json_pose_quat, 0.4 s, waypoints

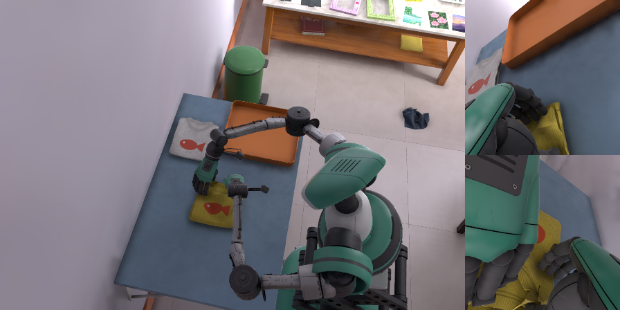R 599 -147 26, 1 0 -100, 26 97 0, 48, tips 15 15 125, 21 78 125, 4 78 125, -13 79 122, -27 81 110. L 480 -142 25, 0 0 -100, -27 96 0, 48, tips 15 -15 124, 21 -78 125, 4 -78 125, -13 -79 122, -27 -81 109. Base. Camera 347 862 1705, 9 -57 -81, -98 -21 4
{"right": {"position": [0.599, -0.147, 0.026], "rotation": [0.003, 0.129, 0.992, -0.001], "gripper": 0.048, "thumb": [0.015, 0.015, 0.125], "index": [0.021, 0.078, 0.125], "middle": [0.004, 0.078, 0.125], "ring": [-0.013, 0.079, 0.122], "little": [-0.027, 0.081, 0.110]}, "left": {"position": [0.480, -0.142, 0.025], "rotation": [0.000, 0.136, -0.991, 0.000], "gripper": 0.048, "thumb": [0.015, -0.015, 0.124], "index": [0.021, -0.078, 0.125], "middle": [0.004, -0.078, 0.125], "ring": [-0.013, -0.079, 0.122], "little": [-0.027, -0.081, 0.109]}, "base": [0.000, 0.000, 0.000]}

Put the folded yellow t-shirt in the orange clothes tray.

{"right": {"position": [0.599, -0.147, 0.023], "thumb": [0.015, 0.015, 0.124], "middle": [0.004, 0.079, 0.125]}, "left": {"position": [0.480, -0.142, 0.022], "thumb": [0.015, -0.016, 0.124], "index": [0.021, -0.078, 0.126]}}
